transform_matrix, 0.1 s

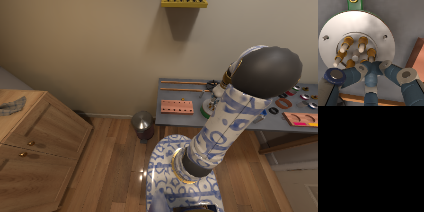R 395 -226 118, 1 0 -100, 41 91 0, 0, tips 0 -5 147, 5 4 146, -6 3 146. Base. Camera 10 148 672, 56 -3 -83, -5 -100 0
matrix: -0.910 0.414 0.008 0.395 0.414 0.910 -0.004 -0.226 -0.009 0.000 -1.000 0.118; gripper: 0.000; thumb: 0.000 -0.005 0.147; index: 0.005 0.004 0.146; middle: -0.006 0.003 0.146
base: 0.000 0.000 0.000

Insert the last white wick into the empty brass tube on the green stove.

matrix: -0.910 0.414 0.004 0.394 0.414 0.910 -0.002 -0.226 -0.005 0.000 -1.000 0.106; thumb: 0.000 0.001 0.144; index: -0.001 -0.001 0.143; middle: 0.002 0.000 0.143
